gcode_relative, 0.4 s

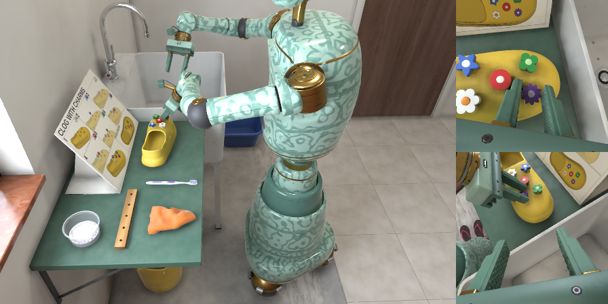R 507 -248 213, 22 63 -74, 95 -32 0, 60. L 543 -94 96, 54 -21 -82, -35 -94 1, 25. Base. Camera 303 1149 939, -1 -77 -64, -100 1 0

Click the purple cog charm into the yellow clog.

T2 G91 G1 X0.3 Y0.0 Z-11.1 A0.0 B0.0 C0.0 S0.0
